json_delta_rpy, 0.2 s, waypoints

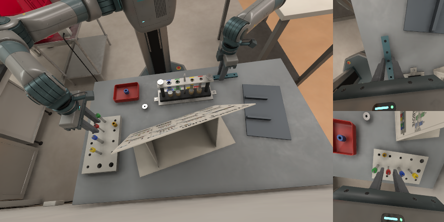R 652 -422 99, 0 0 -100, 97 -25 0, 34. L 560 212 13, 0 0 -100, 97 -25 0, 23. Camera 992 -161 659, -47 6 -88, 32 94 -10

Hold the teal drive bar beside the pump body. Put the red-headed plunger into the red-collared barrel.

{"right": {"position": {"x": 0.0, "y": -0.1, "z": 0.0}, "rotation": {"roll": 0.0, "pitch": 0.2, "yaw": -0.8}, "grip": 0.00}, "left": {"position": {"x": 0.1, "y": 0.1, "z": -0.1}, "rotation": {"roll": 0.0, "pitch": -0.1, "yaw": -0.9}, "grip": 0.10}}
